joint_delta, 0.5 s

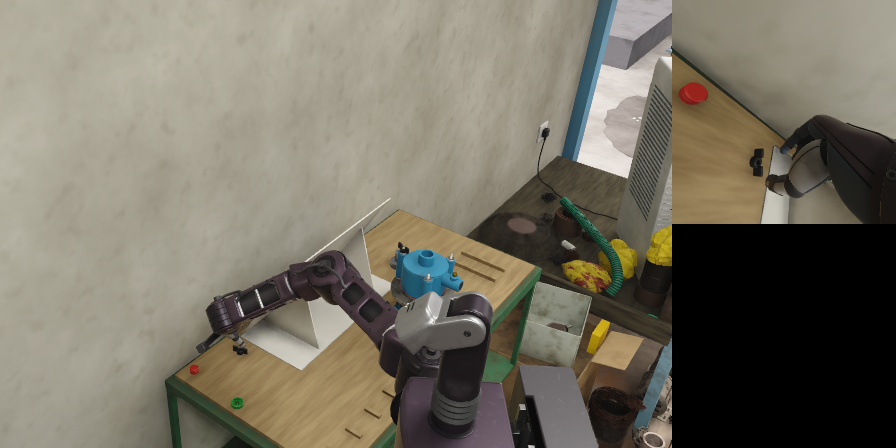R joints 94 62 -128 70 57 -70 76, 458 -557 67, -38 -22 -90, 51 -86 0, 19, tips 12 17 104, 13 61 106, 6 37 62, -8 34 55, -18 33 50. Torso joints 740. Base. Camera 220 731 1238, 1 -84 -54, -100 -5 5

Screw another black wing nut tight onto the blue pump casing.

R467489504467506529500501t500500500i500501499m500500500r500500500l500500500 B500500500
